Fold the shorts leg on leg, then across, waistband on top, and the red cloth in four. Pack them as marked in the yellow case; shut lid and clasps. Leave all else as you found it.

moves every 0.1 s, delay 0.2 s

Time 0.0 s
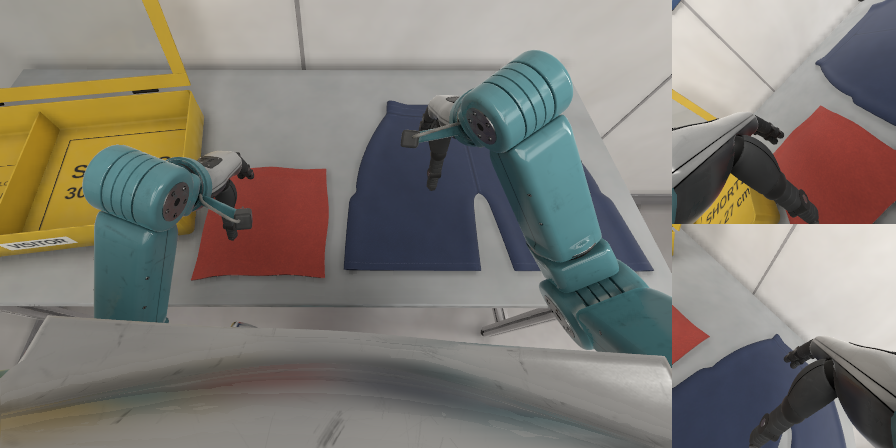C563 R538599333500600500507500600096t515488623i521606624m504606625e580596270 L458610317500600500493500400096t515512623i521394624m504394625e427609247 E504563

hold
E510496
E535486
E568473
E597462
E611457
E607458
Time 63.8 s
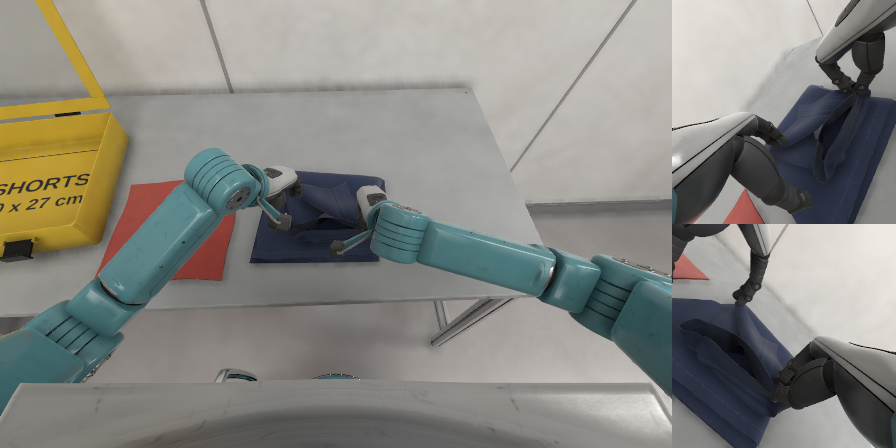C558 R515632333498599516490484598000t514537625i522548625m503548626e588590278 L474626337499600500463499407077t515499624i521407626m504407625e415600268 E500558

R500499499500499500500
hold
R500500500
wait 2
R501500499502499500500
R501500496504499501500
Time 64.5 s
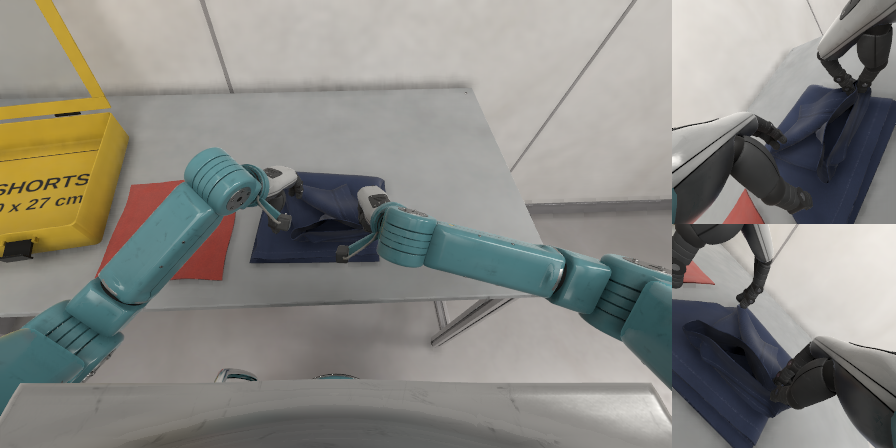C558 R515632333498599517489483598000t514537625i522549625m503548626e589589278 L474626337499600500463499407077t515499624i521407626m504407625e415600268 E500558

R501501492506498502500
R501502489509496502500
R503503488512495502500
R502505486514495502500
R502506486513496502500
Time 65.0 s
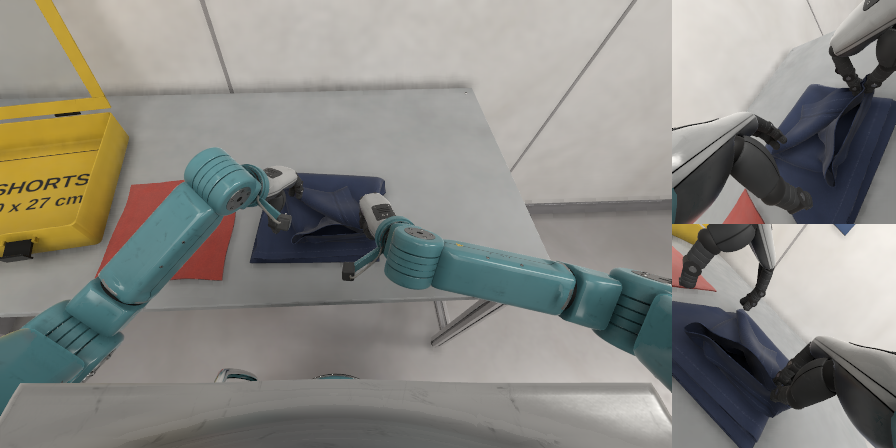C558 R516633329494594532484467593000t514537625i522549625m503548626e593591272 L474626337499600500463499407077t515499624i521407626m504407625e415600268 E500558

R502507488512496502500
R502508490510497503500e507504486
R501510491509498503500e504504488
R501511492508498502500
R501511494507498501500
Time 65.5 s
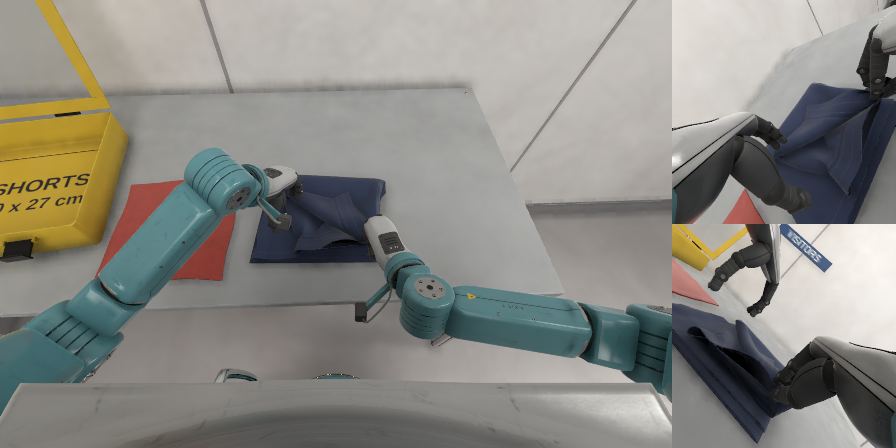C558 R516636324488587548481450584000t513537625i522549625m503548626e597594263 L474626337499600500463499407077t515499624i521407626m504407625e415600268 E500558

R500510495505499501500
R500507497504499501500
R500504498
hold
R500501500
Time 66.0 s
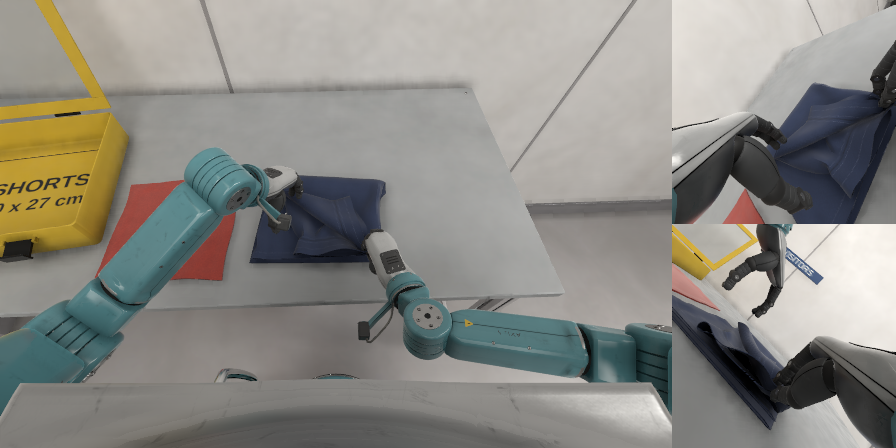C558 R516640322486582556479443579000t513537625i522549625m503548626e597596259 L474626337499600500463499407077t515499624i521407626m504407625e415600268 E500558

hold
hold
L506500504m500501500
L513500508499501500500t500496501
L520500513498501501500t501488501i500505501m500504500
L526501516497501501500t500496500i500503500m500504500
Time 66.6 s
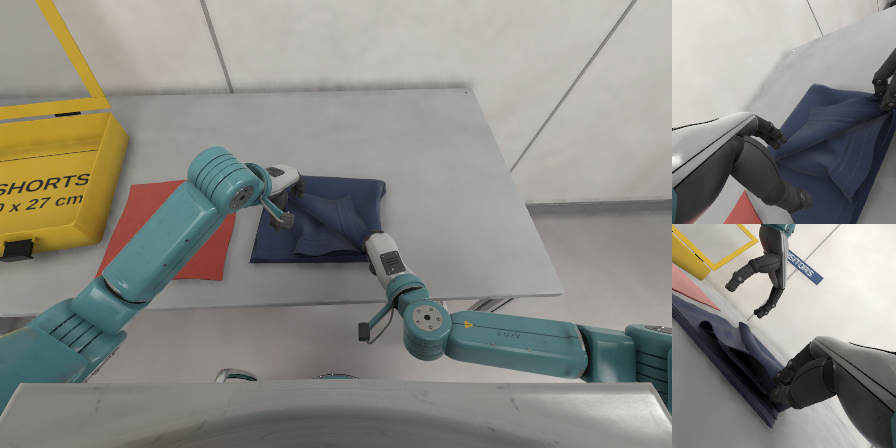C558 R516641322486582556479443579000t513537625i522549625m503548626e597596259 L477626339499600499463499407076t515499624i521407626m504407625e417600270 E500558

L531501519497501501500i500502499e527490525
L532502520497501501500t500501499m500504500e523484529
L529503518496501501500t500499500i500503500e523484526
L525504516496501501500t500496500m500502500
L522505513497502501500t500484499i500511500m500505499
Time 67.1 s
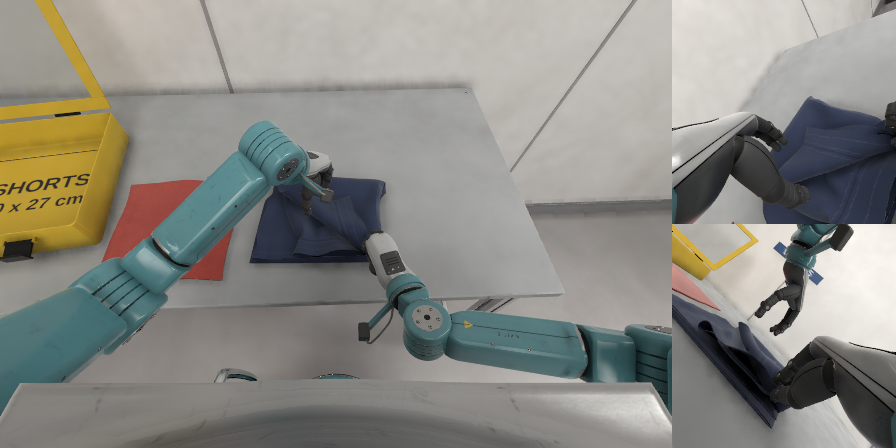C558 R516641322486582556480443579000t513537625i522549625m503548626e597596259 L492627348497600492461492408066t515493624i521411625m504413625e431594283 E500558

L518506511497502501500t500496500i500504500m500505500
L514511508497501501500i500503500
L510516506498500501500t500504500i500501500m500502500
L507522504498500501500m500501500
L505525503t500499500m500501500
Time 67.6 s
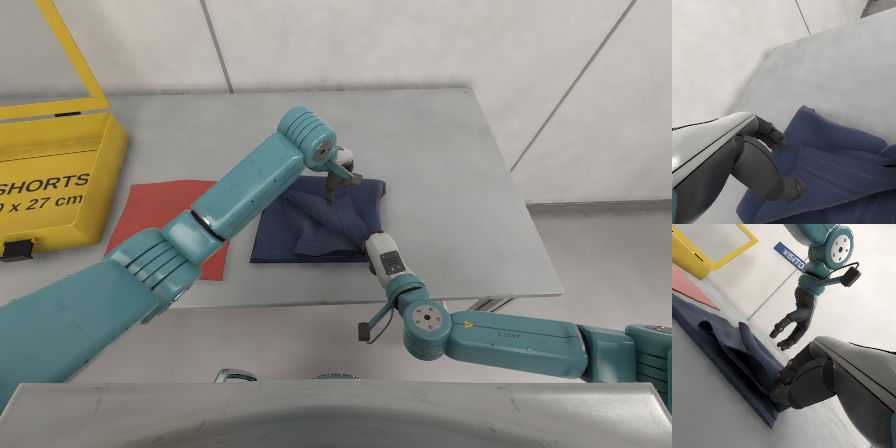C558 R516640322486582556480443579000t513537625i522549625m503548626e597596259 L501632353494599486460485410054t515487624i521418626m504418625e442589288 E500558

L503522502499500501500t500496500i500502500m500502500
L502516500t500499500i500501500m500501500
L501508500
hold
L500500500t500501500
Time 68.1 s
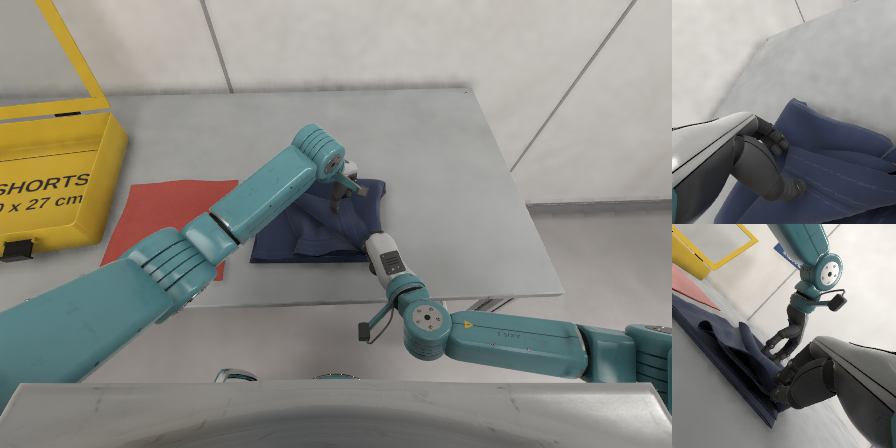C558 R516640322486582556480443579000t513537625i522549625m503548626e597596259 L502642354493598484460483410050t515486624i521420626m504420625e446589287 E500558

hold
Li500501500
L499501500t500499500
L499502499500499500500t501486499i500509499m500504500
L498502499t502474495i499517497m500509498
L498501499500498500500t503465490i499523494m500513497
L498501499t502472490i499520494m500514497
L498501498t501482493i500514496m500512498
